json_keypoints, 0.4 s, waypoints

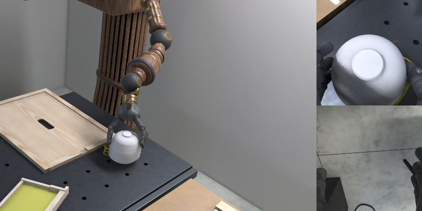R 698 -237 255, 0 0 -100, 0 100 0, 126, tips 0 -75 145, 23 74 147, 0 74 147, -23 74 147. L 579 737 89, 52 51 -69, 63 -77 -9, 103, tips 0 61 145, 23 -59 147, 0 -59 147, -23 -61 146. Camera 1533 1574 942, -70 -53 -47, -66 74 15
{"right": {"points": [698.6, -236.6, 374.7, 698.4, -309.7, 254.7, 698.5, -163.6, 254.6], "thumb": [0.0, -75.3, 145.1], "index": [23.0, 73.6, 146.7], "middle": [0.0, 73.6, 146.7], "ring": [-23.0, 73.6, 146.7]}, "left": {"points": [517.2, 676.5, 172.2, 618.2, 689.8, 83.8, 540.6, 784.6, 95.1], "thumb": [0.0, 61.2, 145.3], "index": [23.0, -59.3, 146.7], "middle": [0.0, -59.5, 146.7], "ring": [-23.0, -60.8, 146.3]}}

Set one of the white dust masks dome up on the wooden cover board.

{"right": {"points": [699.0, -238.8, 374.4, 698.7, -311.9, 254.5, 699.0, -165.8, 254.4]}, "left": {"points": [519.8, 675.0, 205.4, 620.1, 688.7, 117.0, 544.1, 782.2, 128.1], "thumb": [0.0, 60.1, 145.5], "index": [23.0, -58.6, 146.7], "middle": [0.0, -58.8, 146.7], "ring": [-23.0, -59.3, 146.7]}}
